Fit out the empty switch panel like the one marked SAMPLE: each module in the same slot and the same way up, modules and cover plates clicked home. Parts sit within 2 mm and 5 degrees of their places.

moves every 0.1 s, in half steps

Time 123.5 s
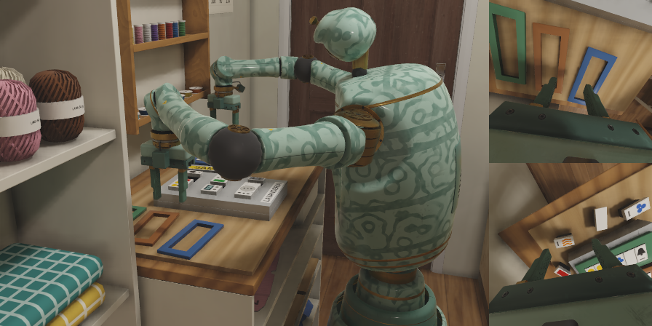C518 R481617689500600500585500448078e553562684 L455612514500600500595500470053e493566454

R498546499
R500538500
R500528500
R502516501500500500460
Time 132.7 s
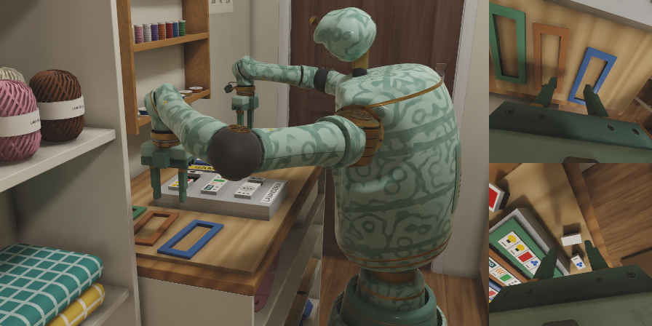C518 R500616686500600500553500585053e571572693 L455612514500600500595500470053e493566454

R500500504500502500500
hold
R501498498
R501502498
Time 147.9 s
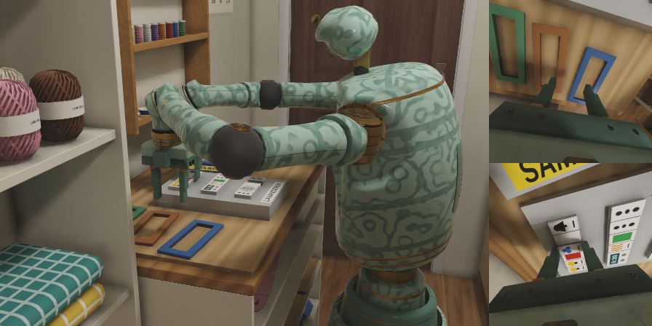C518 R458621576492598480595502468042e516574635 L456612514500600500595500470053e494566454

R499534497
R499528497
R499526497
R501516498
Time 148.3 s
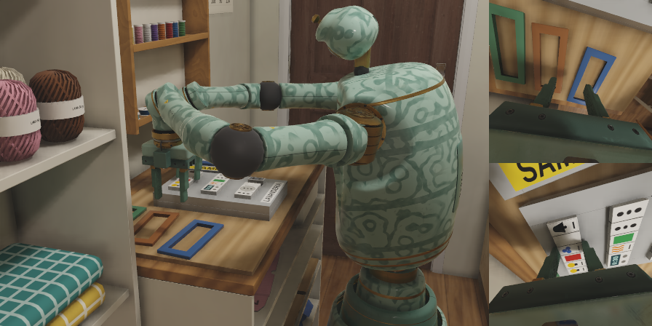C518 R458621576492598480595501468042e516575635 L456612514500600500595500470053e494566454

R500506500
R500502500
hold
hold
hold
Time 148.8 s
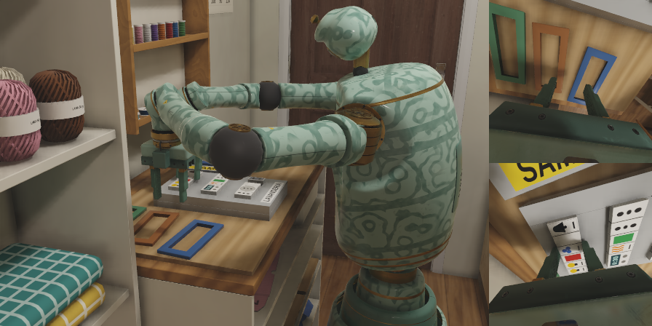C518 R458621576492598480595501468042e516575635 L455612514500600500595500470053e494566454

R500500500501500498510
R500496500
R500486500
R502474501503498499500
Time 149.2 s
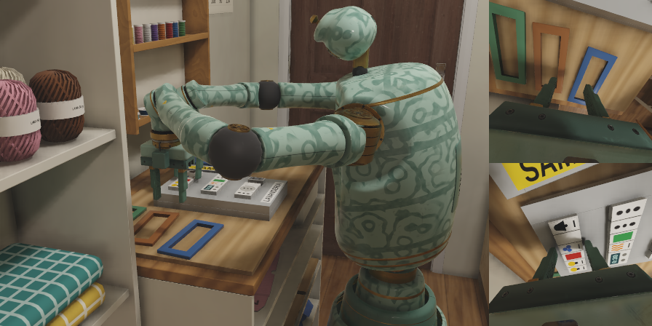C518 R458619576492598481595501468052e516574635 L455612514500600500595500470053e494566454

R504474517505490498500
R506480537510480498500
R505488568517464496500
R506490592525448498500
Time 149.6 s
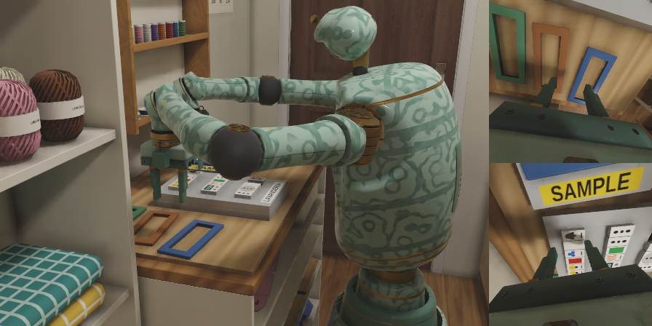C518 R459616586497599489599501487052e517571636 L455612514500600500595500470053e494566454

R507492610530440500500
R505494618531434503500
R503494623533432505500
R501496623533432510500
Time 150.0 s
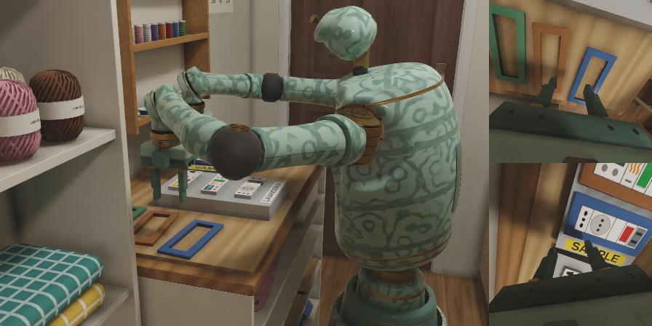C518 R460614611495599510594501535052e520570646 L455612514500600500595500470053e494566454

R500496620532434516500
R498496619529434519500
R497498618527434523500
R495500616524434526500
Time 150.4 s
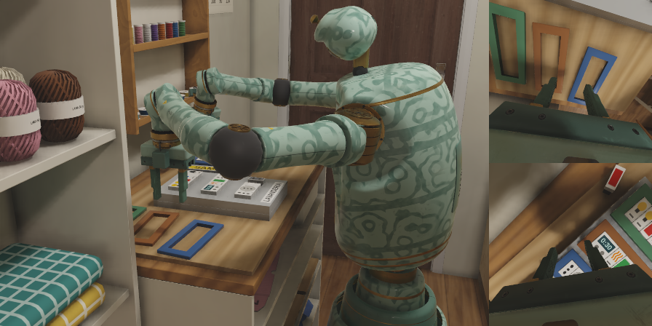C518 R459614636472593523566501575052e529578663 L455612514500600500595500470053e494566454

R495502611521434527500
R496502609518434530500
R497502608512434532500
R496502605510434533500
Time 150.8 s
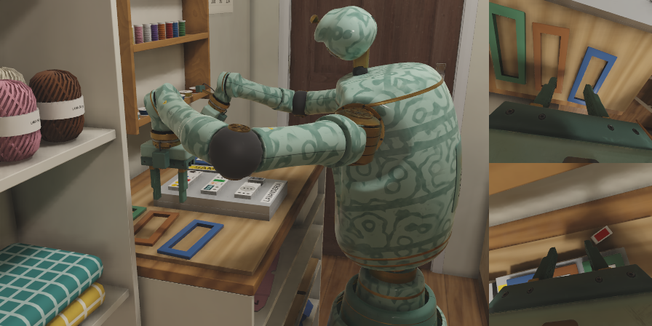C518 R458614659445583512524502597052e548590679 L455612514500600500595500470053e494566454

R497500592506440531500
R499500578503448528500
R499498552502464520500
R500500530501478513500
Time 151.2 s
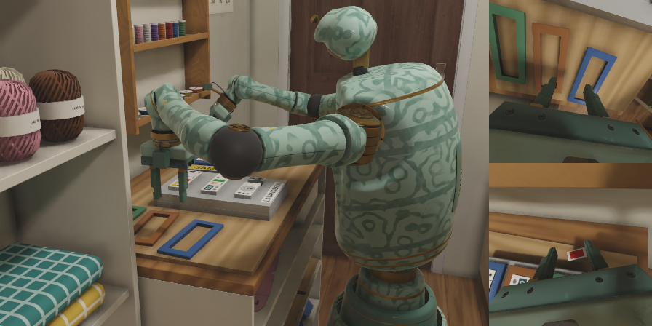C518 R458615673431572494492500600052e565595687 L455612514500600500595500470053e494566454

R501500513
hold
hold
hold
R499518497
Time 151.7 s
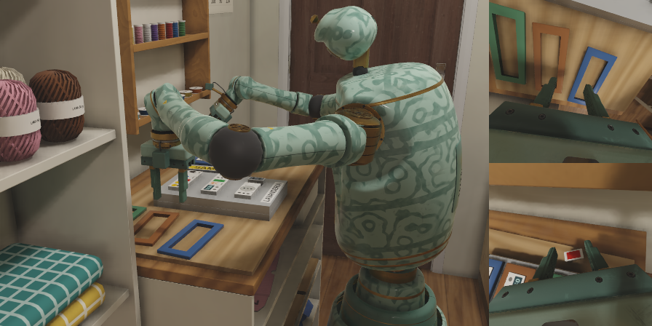C518 R458615675430571492489500599052e566596687 L455612514500600500595500470053e494566454

R499538497500498500500
R500546500
R500538500
R500526500
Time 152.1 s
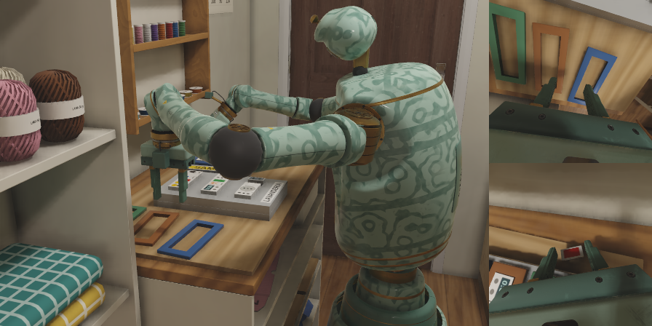C518 R458623674430571491488500599052e567599686 L455612514500600500595500470053e494566454

R503518499500500500460
R503508499500500500460
R502502501500500500460
R500502500500500500490
R500498500500500500490
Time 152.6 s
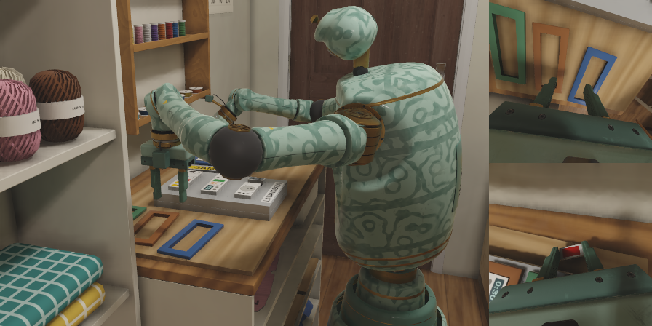C518 R458625674430571491488500599042e567600686 L455612514500600500595500470053e494566454

R500484500500500500490
R500464500
R503446499
R504440495
